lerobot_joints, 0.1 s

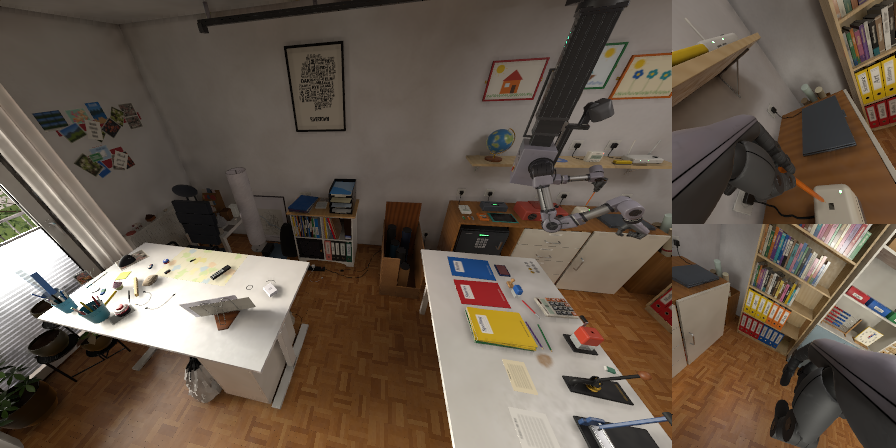R joints 22 17 116 32 -103 2, 520 -289 329, -8 10 -99, 96 27 -5, 8, tips 16 30 109, 22 63 110, 5 43 74, -11 40 66, -27 37 59. L joints 25 30 79 1 -73 42, 575 571 262, 6 5 -100, -68 -73 -8, 0, tips 15 -38 125, 21 -51 126, 5 -52 125, -12 -42 59, -28 -39 53. Torso joints 654. Base. Camera -276 -2045 1220, -48 67 -57, 83 55 -6
{"right_j1.pos": 21.8, "right_j2.pos": 17.0, "right_j3.pos": 116.0, "right_j4.pos": 31.5, "right_j5.pos": -102.6, "right_j6.pos": 2.1, "right_grip.pos": 9, "right_thumb_x.pos": 15.7, "right_thumb_y.pos": 29.8, "right_thumb_z.pos": 108.6, "right_index_x.pos": 22.3, "right_index_y.pos": 63.2, "right_index_z.pos": 110.0, "right_middle_x.pos": 5.0, "right_middle_y.pos": 43.1, "right_middle_z.pos": 74.1, "right_ring_x.pos": -11.3, "right_ring_y.pos": 40.1, "right_ring_z.pos": 65.7, "right_little_x.pos": -27.0, "right_little_y.pos": 37.4, "right_little_z.pos": 59.5, "left_j1.pos": 24.7, "left_j2.pos": 30.1, "left_j3.pos": 79.2, "left_j4.pos": 1.2, "left_j5.pos": -73.3, "left_j6.pos": 41.8, "left_grip.pos": 0, "left_thumb_x.pos": 14.7, "left_thumb_y.pos": -37.9, "left_thumb_z.pos": 124.6, "left_index_x.pos": 20.7, "left_index_y.pos": -51.0, "left_index_z.pos": 125.8, "left_middle_x.pos": 5.0, "left_middle_y.pos": -51.7, "left_middle_z.pos": 125.1, "left_ring_x.pos": -11.6, "left_ring_y.pos": -42.0, "left_ring_z.pos": 59.3, "left_little_x.pos": -27.5, "left_little_y.pos": -39.4, "left_little_z.pos": 53.3, "t1.pos": 654.1, "forward.pos": 0.0, "left.pos": 0.0, "turn_left.pos": 0.0}

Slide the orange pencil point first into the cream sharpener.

{"right_j1.pos": 21.8, "right_j2.pos": 17.0, "right_j3.pos": 116.0, "right_j4.pos": 31.5, "right_j5.pos": -102.6, "right_j6.pos": 2.1, "right_grip.pos": 9, "right_thumb_x.pos": 15.8, "right_thumb_y.pos": 29.8, "right_thumb_z.pos": 108.6, "right_index_x.pos": 22.6, "right_index_y.pos": 63.2, "right_index_z.pos": 109.9, "right_middle_x.pos": 5.0, "right_middle_y.pos": 43.3, "right_middle_z.pos": 73.6, "right_ring_x.pos": -11.4, "right_ring_y.pos": 40.1, "right_ring_z.pos": 65.8, "right_little_x.pos": -27.3, "right_little_y.pos": 37.4, "right_little_z.pos": 59.0, "left_j1.pos": 24.5, "left_j2.pos": 29.5, "left_j3.pos": 78.9, "left_j4.pos": 0.6, "left_j5.pos": -72.9, "left_j6.pos": 42.0, "left_grip.pos": 0, "left_thumb_x.pos": 15.5, "left_thumb_y.pos": -43.2, "left_thumb_z.pos": 123.2, "left_index_x.pos": 20.7, "left_index_y.pos": -46.8, "left_index_z.pos": 124.7, "left_middle_x.pos": 5.0, "left_middle_y.pos": -50.0, "left_middle_z.pos": 124.2, "left_ring_x.pos": -11.6, "left_ring_y.pos": -42.0, "left_ring_z.pos": 59.4, "left_little_x.pos": -27.6, "left_little_y.pos": -39.3, "left_little_z.pos": 53.3, "t1.pos": 654.1, "forward.pos": -0.1, "left.pos": 0.1, "turn_left.pos": 0.0}
